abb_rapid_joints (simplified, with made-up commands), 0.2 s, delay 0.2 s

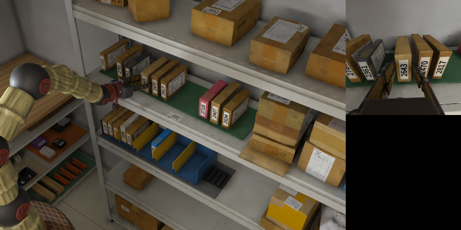R joints -12 2 56 79 26 -30 -18, 817 110 444, 94 -2 -34, -2 -100 0, 48. Torso joints 396. Base. Camera -233 -797 1483, 61 43 -67, 58 -81 0
MoveAbsJ [-12.2,2.3,55.7,79.3,25.7,-29.6,-18.0], v10, fine, tool0;
g_MoveTo 48.0;
Set_torso [395.6];
Set_base [0.0,0.0,0.0];

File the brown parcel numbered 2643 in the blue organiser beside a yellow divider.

MoveAbsJ [-12.1,3.2,55.5,78.4,25.5,-29.5,-18.0], v20, fine, tool0;
